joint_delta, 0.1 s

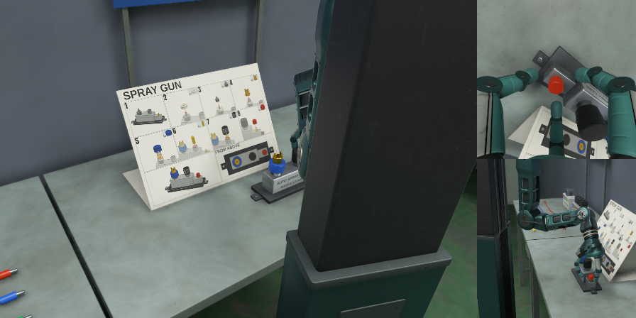R joints 16 -10 116 -27 -77 -137, 345 -126 916, 0 0 -100, -50 87 0, 58, tips 0 -37 152, 32 19 152, -33 19 152. Torso joints 814. Base. Camera -513 326 1498, 81 -22 -54, -24 -97 4

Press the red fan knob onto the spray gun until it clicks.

R496495561499463483501t500499500i501501500m500500500
